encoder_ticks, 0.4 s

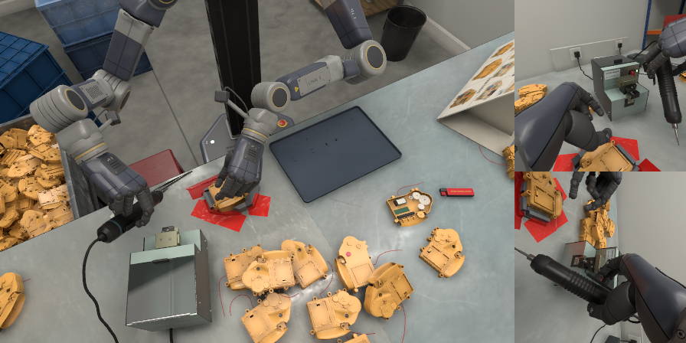R joints 61 50 -42 91 59 -81 -69, 561 -383 150, 46 -29 -84, 55 84 1, 38, tips 16 21 124, 23 75 125, 6 74 125, -10 42 56, -22 41 51. L joints 5 54 -73 82 17 -43 79, 538 -194 111, 11 -63 -77, -94 18 -28, 13, tips 15 -26 124, 15 -65 125, 6 -43 74, -10 -40 66, -21 -39 59. Torso joints 489. Base. Camera 883 -178 738, -50 11 -86, 28 96 -4
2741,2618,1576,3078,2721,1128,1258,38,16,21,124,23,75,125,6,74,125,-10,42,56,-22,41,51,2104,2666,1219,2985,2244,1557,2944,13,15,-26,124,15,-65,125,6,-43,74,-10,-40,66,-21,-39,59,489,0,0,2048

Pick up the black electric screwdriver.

2773,2571,1579,3178,2747,1183,1120,24,16,36,121,23,70,124,6,67,123,-11,41,57,-21,41,52,2155,2673,1175,2947,2332,1745,2893,12,15,-28,124,15,-66,125,6,-43,74,-10,-41,66,-21,-39,60,489,0,0,2048
